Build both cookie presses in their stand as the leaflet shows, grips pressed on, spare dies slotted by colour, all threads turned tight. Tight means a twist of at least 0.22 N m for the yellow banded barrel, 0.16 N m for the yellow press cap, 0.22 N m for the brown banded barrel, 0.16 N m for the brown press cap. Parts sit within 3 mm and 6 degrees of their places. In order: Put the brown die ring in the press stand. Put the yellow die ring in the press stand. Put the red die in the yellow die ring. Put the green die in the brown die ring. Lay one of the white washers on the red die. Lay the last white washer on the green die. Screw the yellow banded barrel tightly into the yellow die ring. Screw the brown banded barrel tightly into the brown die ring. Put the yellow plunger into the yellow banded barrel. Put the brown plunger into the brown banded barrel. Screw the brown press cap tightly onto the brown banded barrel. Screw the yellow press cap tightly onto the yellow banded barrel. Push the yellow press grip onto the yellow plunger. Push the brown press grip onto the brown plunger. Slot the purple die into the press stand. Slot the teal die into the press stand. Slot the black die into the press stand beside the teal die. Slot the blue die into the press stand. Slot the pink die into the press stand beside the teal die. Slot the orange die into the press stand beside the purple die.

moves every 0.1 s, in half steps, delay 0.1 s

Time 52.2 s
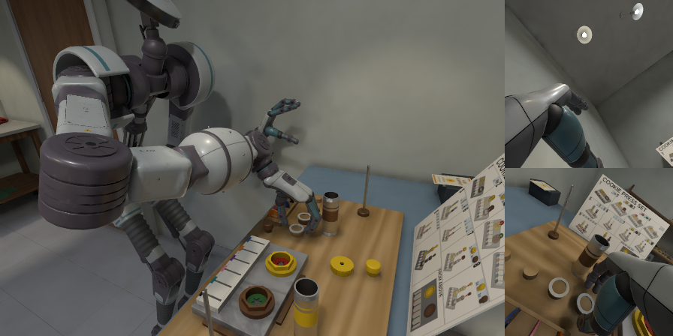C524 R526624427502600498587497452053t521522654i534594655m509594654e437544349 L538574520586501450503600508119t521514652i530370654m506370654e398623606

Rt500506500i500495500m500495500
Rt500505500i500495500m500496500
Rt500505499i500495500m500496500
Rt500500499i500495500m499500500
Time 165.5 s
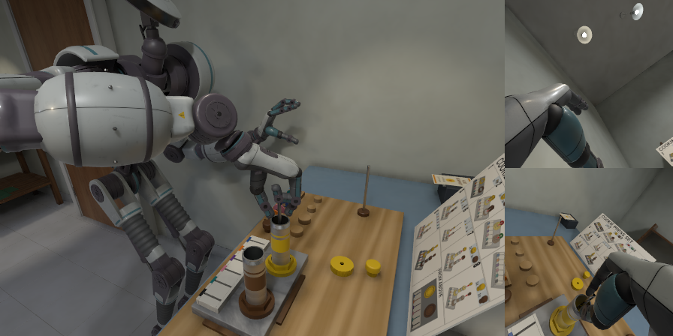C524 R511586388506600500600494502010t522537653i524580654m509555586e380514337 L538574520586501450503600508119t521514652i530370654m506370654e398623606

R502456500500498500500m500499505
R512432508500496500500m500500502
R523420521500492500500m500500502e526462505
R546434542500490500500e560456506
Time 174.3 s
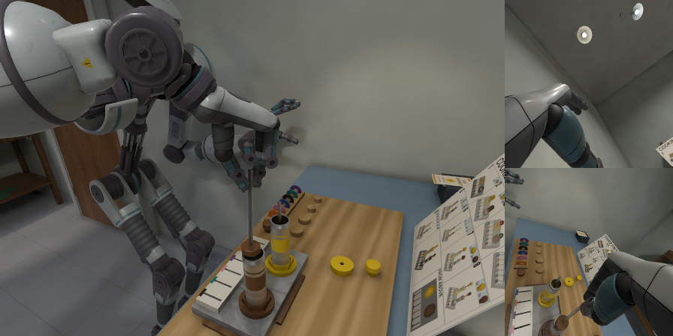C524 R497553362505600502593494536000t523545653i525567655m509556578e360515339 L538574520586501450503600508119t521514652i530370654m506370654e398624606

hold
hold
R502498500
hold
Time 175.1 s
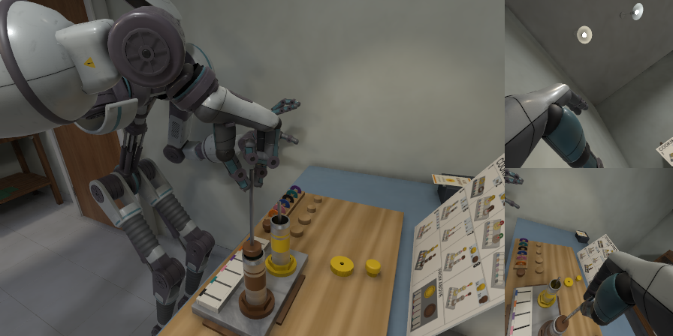C524 R497553362505600502593494536000t523545653i525567655m509556578e361515339 L538574520586501450503600508119t521514652i530370654m506370654e398624606

R500500498
hold
R502502498
R502504500t501510497
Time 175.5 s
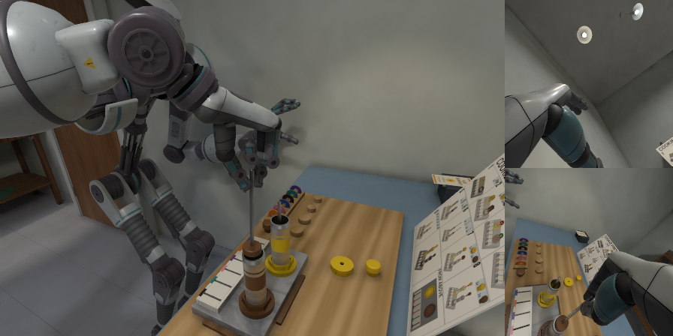C524 R497554362505600502593494536000t523545653i525567655m509556578e361515339 L538574520586501450503600508119t521514652i530370654m506370654e398624606

R500506500
R500508500
R500510500
R500510500
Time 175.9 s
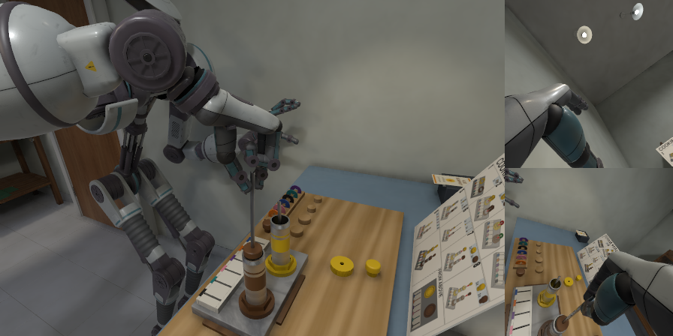C524 R498555362505600502593494536000t522545653i525567655m509556578e361515339 L538574520586501450503600508119t521514652i530370654m506370654e398624606

R500508500
Re500496500
hold
hold
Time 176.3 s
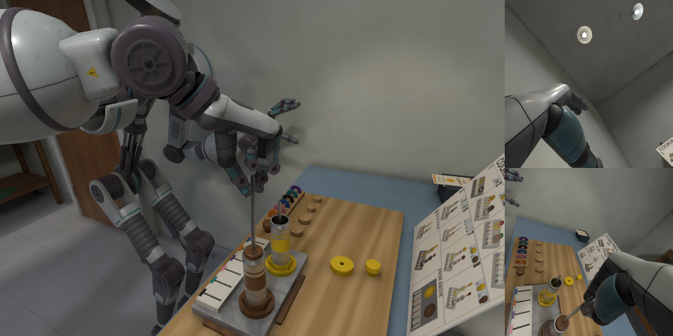C524 R498556362505600502593494536000t522545653i525567655m509556578e361515339 L538574520586501450503600508119t521514652i530370654m506370654e398623606

hold
R500506500
R500516500
R498534500
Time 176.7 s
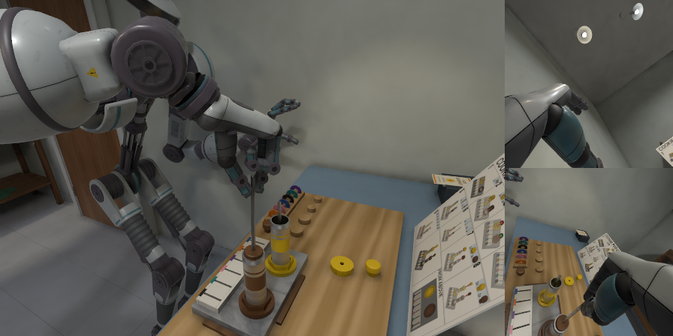C524 R498556362505600502593494536000t522545653i525567655m509556578e361515339 L538574520586501450503600508119t521514652i530370654m506370654e398623606

R496552500
R496566498
R494574498e492514502
R494576498e492514500
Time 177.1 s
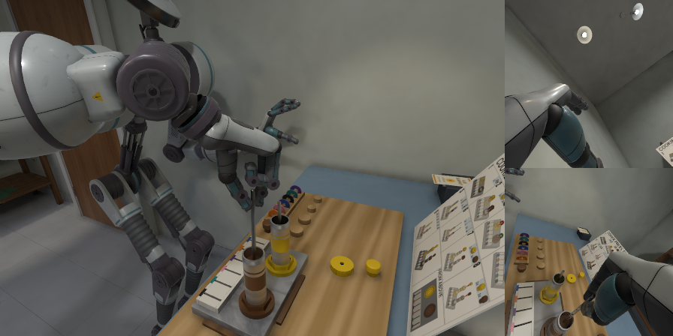C524 R497565362505600502593494536000t522545653i525567655m509556578e360518339 L538574520586501450503600508119t521514652i530370654m506370654e398623606

R494576500e494514500
R494570500e496514500
R496560498
R498548498
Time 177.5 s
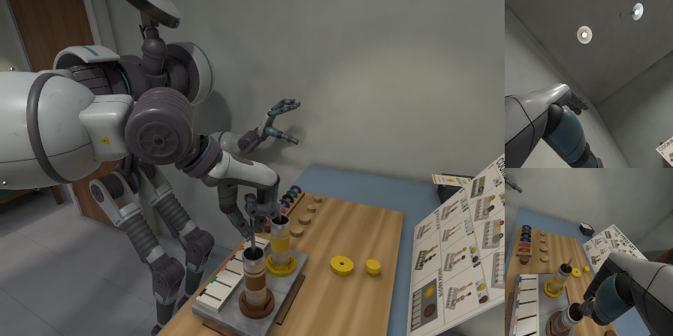C524 R496579362505600502593494536000t522545653i525567655m509556578e359520339 L538574520586501450503600508119t521514652i530370654m506370654e398623606

R498536500
R500520500
Rt503509498
hold
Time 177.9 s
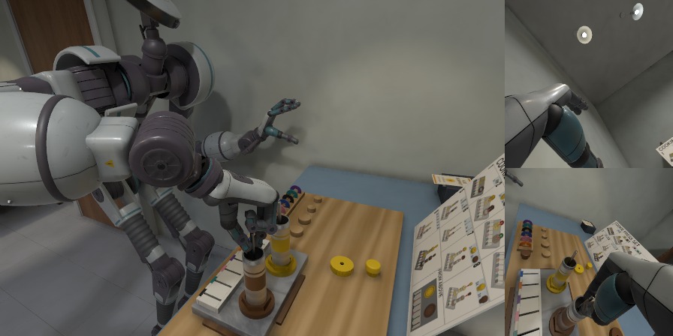C524 R496586362505600502593494536000t522545653i525567655m509556578e359522339 L538574520586501450503600508119t521514652i530370654m506370654e398623606

hold
Rt501505499i500495498
R500500500t500500499i500501500
hold
Rt500499500
Ri500501500
Rt500499500
Rt500495500i499505500m500500501
Rt500491500i498510499m500499506
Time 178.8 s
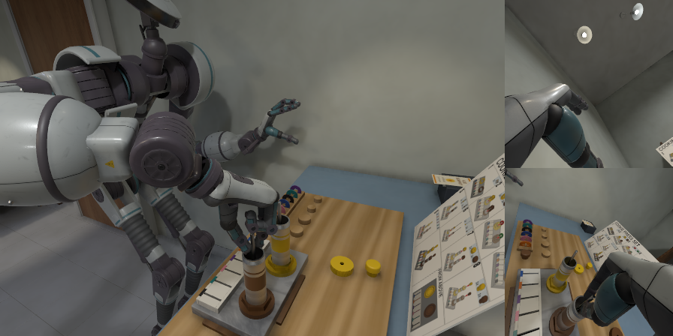C524 R496586362505600502593494536000t522542653i525570655m509556578e359522339 L538574520586501450503600508119t521514652i530370654m506370654e398623606

Rt500493500m500498509
Rt500497500i499506500m500498507
R500498500t500501500m500498505
R500476500m500499504
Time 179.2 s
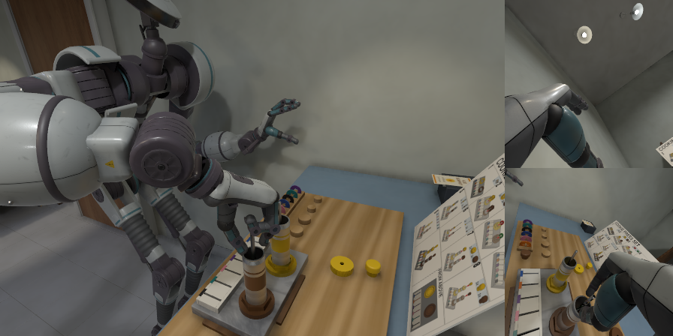C524 R496586362505600502593494536011t522535653i523579655m509553587e359522339 L538574520586501450503600508119t521514652i530370654m506370654e398623606

R500452500m500500503
R500438500m500501503
R500442500
R500462500m500501502
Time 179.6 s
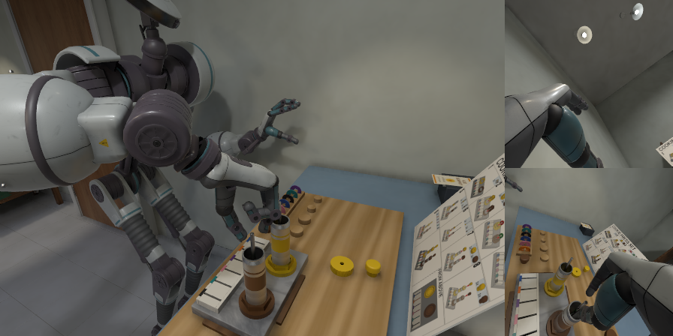C524 R496577362505600502593494536010t522536653i523580655m509553591e358520339 L538574520586501450503600508119t521514652i530370654m506370654e398623606

hold
hold
hold
Ri500502500m500500501
Rt499490502i500513502m499502509
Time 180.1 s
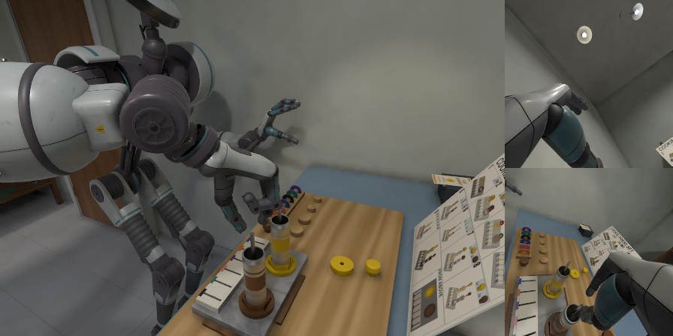C524 R496573362505600502593494536010t522536653i523580655m509554592e358520339 L538574520586501450503600508119t521514652i530370654m506370654e398623606

Rt499473503i501529502m498514538
Rt500459501i504539500m498547557
Rt501462497i508534497m500563549
Rt501475496i508521496m502559523
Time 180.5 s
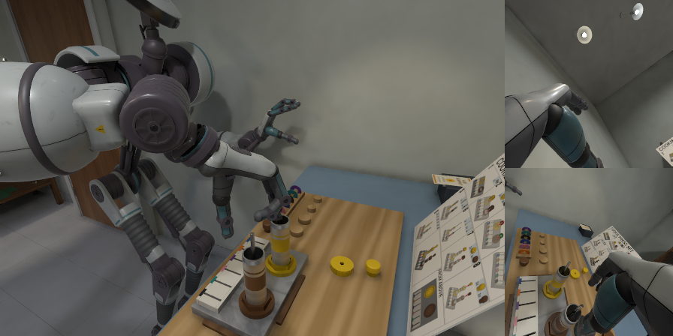C524 R496573362505600502593494536074t521504656i526616657m507581644e358520339 L538574520586501450503600508119t521514652i530370654m506370654e398623606

Rt500488497i506509497m502534503
Rm502516499
Rm501506499
R500500498t500505501i501502499m500499500
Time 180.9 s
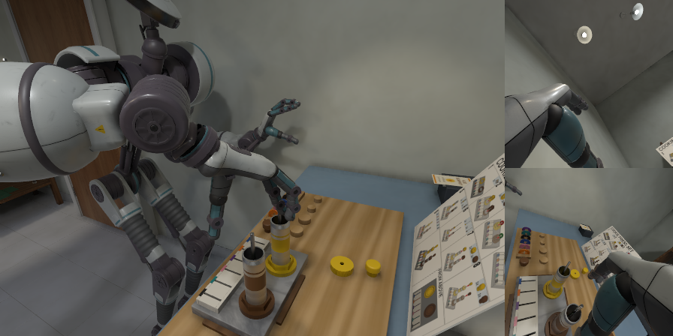C524 R496573362505600502593494536119t521486652i533625655m509629655e358520339 L538574520586501450503600508119t521514652i530370654m506370654e398623606

R506502490500496500500t500509502i501499500m500494500
R517504477500488500500t500512501i501496499m500490500e524492493
R530522457500478502500t500512500i501495498m500489500e546492490
R540542442500468502500t500511500i500495498m500489500e567498489
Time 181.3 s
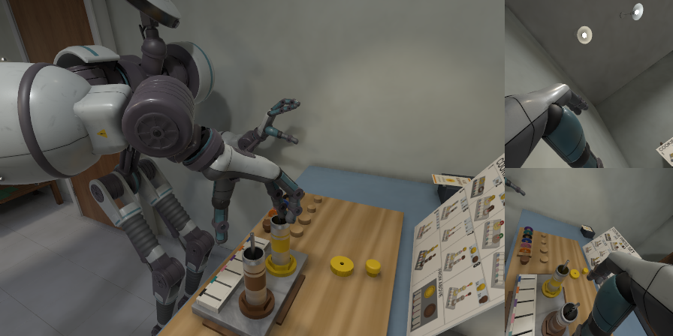C524 R498574359505600502591494541103t522497654i534619656m509622655e360519339 L538573520586501450504600508119t521514652i530370654m506370654e398623606

R547560434500464504500t500510500i500495499m500489500
R549560430498462502500i500493500m500489500
R547562432498462502500t500505500i500490500m500489500
R547560434498462502500t500504500i500489500m500495500
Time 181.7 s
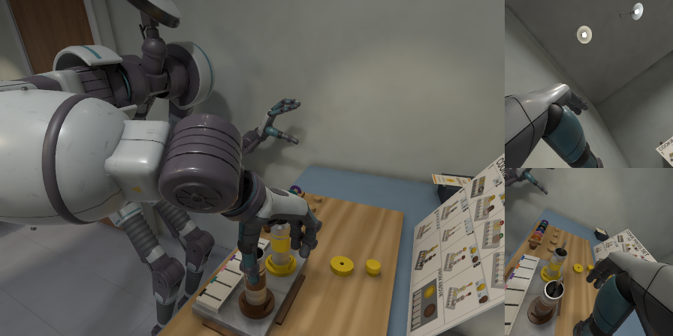C524 R507585345503600503578496563081t522508653i534611655m509608655e376521337 L538574520586501450503600508119t521514652i530370654m506370654e397623606

R547562434496464502500i500495500m500496500e606520500
R549564434496464502500t500503500i500496500e612522507
R547564434496462502500t500501500i500499500e618530513
R545564436496462502500t500505500i500496500m500497500e621534521
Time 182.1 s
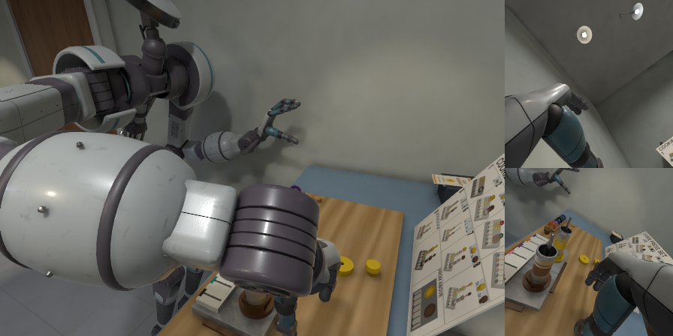C524 R517598331501600503559497581071t522512653i534603655m509602655e397526337 L538574520586501450503600508119t521514652i530370654m506370654e397623606

R543566438496464502500t500501500i500499500m500500499e625538529
R540562444496466500500m500501500e629538535
R528560463496474502500t499499500i500501500
R515546481496486502500
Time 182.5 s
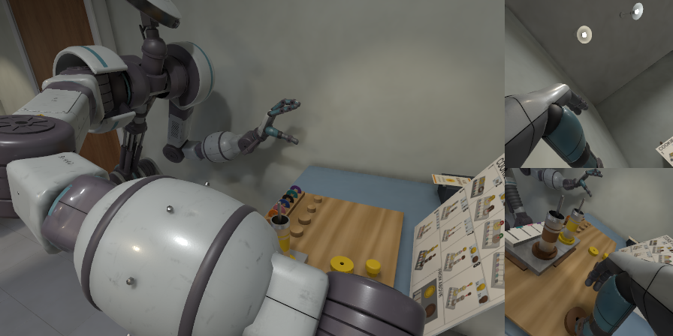C524 R525611319501600502536498593068t522514653i534601655m509602654e423534342 L538574520586501450503600508119t521514652i530370654m506370654e397623606

R502528494
R498510498
hold
R500500500498500500500
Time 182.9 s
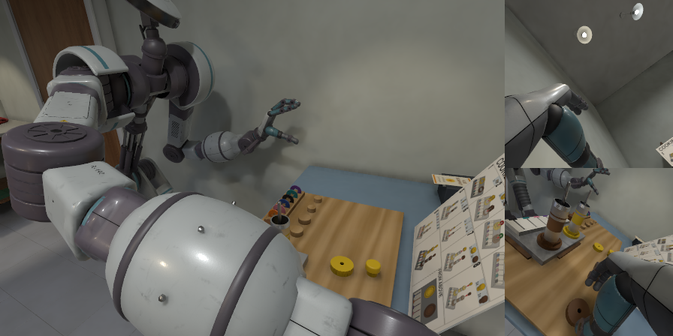C524 R526616318500600501533499594068t521513653i534602655m509603655e430538345 L538574520586501450503600508119t521514652i530370654m506370654e398623606

R500502498
R498516496
R496534492
R496544492
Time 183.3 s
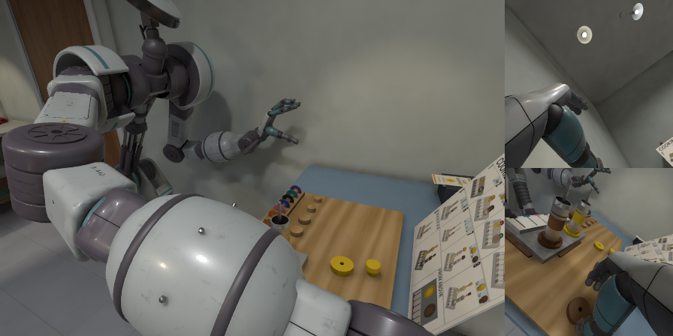C524 R526618317500600500533500594068t521513653i534602655m509603655e430538345 L538574520586501450503600508119t521514652i530370654m506370654e398623606

R500542494t500501500i500499500m500499500
R502530498t500505500i500495500m500495500
R500516500
R498504500t500505500i500495500m500495500
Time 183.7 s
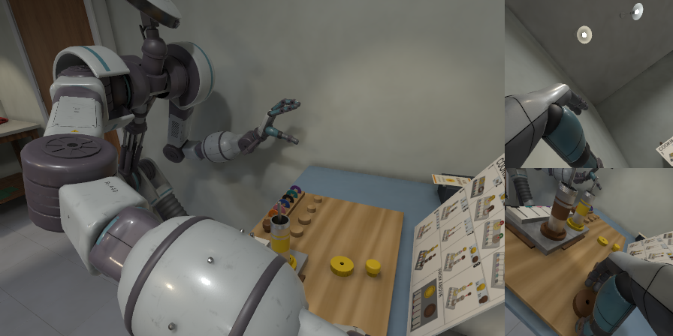C524 R526626316500600500533500594063t521516653i534599655m509600655e433543347 L538574520586501450503600508119t521514652i530370654m506370654e398623606

Rt500504500i500495500m500495500
Rt500504500i500495500m500495500
Rt500504500i500495500m500495500
Rt500504500i500495500m500495500
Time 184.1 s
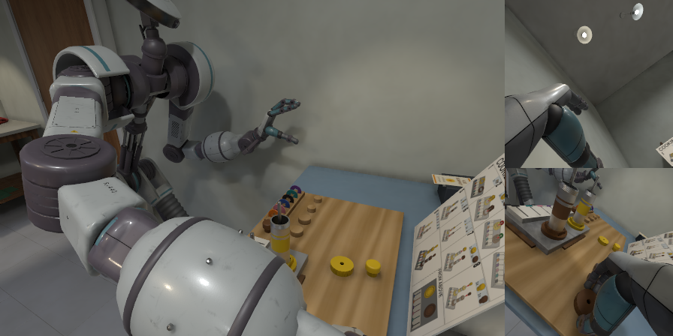C524 R525626316500600500533500594052t521521653i534593655m509594655e433544347 L538574520586501450503600508119t521514652i530370654m506370654e398623606

Rt500504500i500495500m500495500
Rt500500499i500499500m500499500
Rt500506499i500498499m500498499
R500498500t501512498i499496499m500496498
